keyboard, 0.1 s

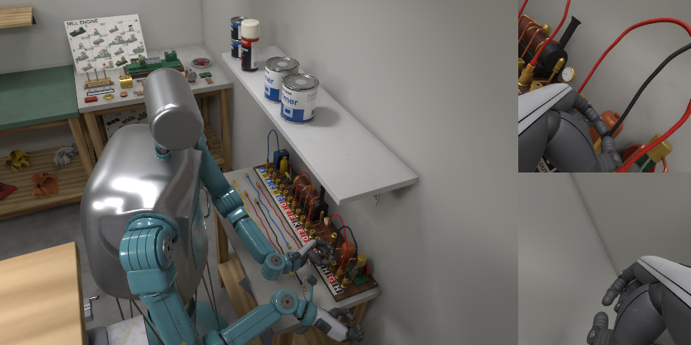R 305 1018 557, 83 41 38, 42 0 -91, 4, tips 18 33 106, 18 61 108, 7 43 74. L 285 1050 807, 96 20 -20, -19 -3 -98, 0, tips 19 -36 106, 19 -56 108, 6 -45 63. Base. Camera 1131, 2 65 76, 100 -3 0

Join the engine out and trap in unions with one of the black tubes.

R> s1 L> d1
